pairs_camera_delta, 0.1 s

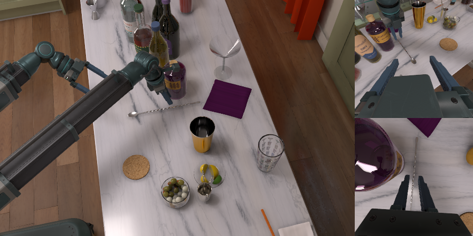R -32 -75 1574, 30 48 82, 19 81 -55, 22. L -272 -111 1497, 81 50 30, -31 81 -50, 80. Camera 1343, -5 -54 -84

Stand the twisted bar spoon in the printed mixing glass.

R: position x=+1 y=+2 z=+4 rotation rx=+0.0 ry=+0.1 rz=-0.1 | L: position x=-1 y=+3 z=+4 rotation rx=+0.0 ry=+0.1 rz=+0.0
